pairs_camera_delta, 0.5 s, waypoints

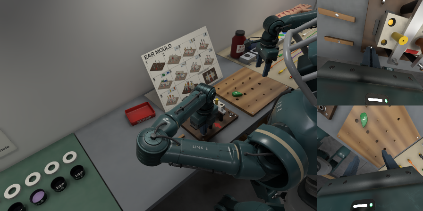R 475 -167 1009, 10 73 68, -6 -68 73, 66. L 190 106 920, 12 72 68, 79 -49 38, 3. Base. Camera 751, -10 -73 -67

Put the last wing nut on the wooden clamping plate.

R: position x=+0 y=+0 z=+0 | L: position x=+1 y=+6 z=+5 rotation rx=+0.1 ry=+0.1 rz=+0.1 grip=+11 | base forward=+0 left=+0 turn_left=+0.0
